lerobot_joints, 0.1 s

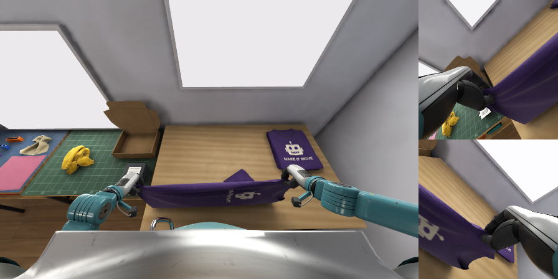R joints 2 77 -51 131 0 -51 81, 307 -314 290, 5 0 -100, 100 1 5, 0, tips 16 43 122, 20 58 125, 4 56 125. L joints -32 17 5 133 10 -60 10, 284 285 272, 5 0 -100, -100 -1 -5, 0, tips 15 -43 123, 21 -56 126, 3 -53 124. Torso joints 560. Base. Head 0 52. Camera 90 0 850, 62 0 -79, 0 -100 0
{"right_j1.pos": 2.2, "right_j2.pos": 76.6, "right_j3.pos": -50.9, "right_j4.pos": 131.2, "right_j5.pos": -0.2, "right_j6.pos": -51.2, "right_j7.pos": 81.4, "right_grip.pos": 0, "right_thumb_x.pos": 16.3, "right_thumb_y.pos": 42.8, "right_thumb_z.pos": 122.3, "right_index_x.pos": 19.9, "right_index_y.pos": 58.0, "right_index_z.pos": 125.4, "right_middle_x.pos": 4.4, "right_middle_y.pos": 56.3, "right_middle_z.pos": 125.2, "left_j1.pos": -32.1, "left_j2.pos": 16.7, "left_j3.pos": 4.7, "left_j4.pos": 132.7, "left_j5.pos": 10.4, "left_j6.pos": -60.0, "left_j7.pos": 9.9, "left_grip.pos": 0, "left_thumb_x.pos": 14.8, "left_thumb_y.pos": -43.0, "left_thumb_z.pos": 122.7, "left_index_x.pos": 20.8, "left_index_y.pos": -56.0, "left_index_z.pos": 125.7, "left_middle_x.pos": 2.8, "left_middle_y.pos": -52.7, "left_middle_z.pos": 124.2, "t1.pos": 559.8, "forward.pos": 0.0, "left.pos": 0.0, "turn_left.pos": 0.0, "pan.pos": 0.0, "tilt.pos": 52.0}

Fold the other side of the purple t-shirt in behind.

{"right_j1.pos": 2.2, "right_j2.pos": 76.7, "right_j3.pos": -50.9, "right_j4.pos": 131.2, "right_j5.pos": -0.2, "right_j6.pos": -51.2, "right_j7.pos": 81.4, "right_grip.pos": 0, "right_thumb_x.pos": 20.3, "right_thumb_y.pos": 75.9, "right_thumb_z.pos": 103.1, "right_index_x.pos": 19.7, "right_index_y.pos": 31.3, "right_index_z.pos": 112.1, "right_middle_x.pos": 4.7, "right_middle_y.pos": 44.5, "right_middle_z.pos": 118.5, "left_j1.pos": -32.1, "left_j2.pos": 16.7, "left_j3.pos": 4.7, "left_j4.pos": 132.7, "left_j5.pos": 10.4, "left_j6.pos": -60.1, "left_j7.pos": 9.9, "left_grip.pos": 0, "left_thumb_x.pos": 20.2, "left_thumb_y.pos": -77.3, "left_thumb_z.pos": 102.6, "left_index_x.pos": 19.4, "left_index_y.pos": -28.7, "left_index_z.pos": 111.6, "left_middle_x.pos": 4.7, "left_middle_y.pos": -41.9, "left_middle_z.pos": 118.4, "t1.pos": 559.9, "forward.pos": 0.0, "left.pos": -0.1, "turn_left.pos": 0.0, "pan.pos": 0.0, "tilt.pos": 52.0}
